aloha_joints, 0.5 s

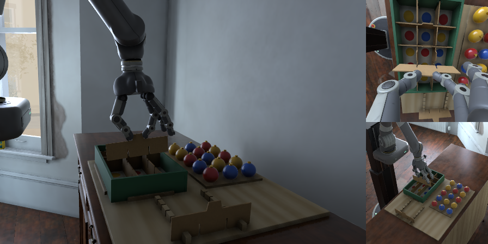R joints 16 9 8 132 -11 38 -18, 457 -60 1108, 9 -1 -100, 100 1 9, 25, tips 0 -25 176, 30 95 176, 0 23 178, -30 94 176. Torso joints 904. Base. Camera 261 -821 1277, 40 90 -17, 91 -40 5
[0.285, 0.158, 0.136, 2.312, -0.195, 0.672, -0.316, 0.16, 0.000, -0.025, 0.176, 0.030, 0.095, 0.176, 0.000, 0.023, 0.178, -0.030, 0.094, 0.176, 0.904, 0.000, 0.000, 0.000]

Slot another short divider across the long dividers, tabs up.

[0.280, 0.183, 0.134, 2.317, -0.193, 0.637, -0.298, 0.07, 0.000, -0.017, 0.173, 0.030, 0.095, 0.176, 0.000, 0.010, 0.174, -0.030, 0.094, 0.176, 0.904, 0.000, 0.000, 0.000]
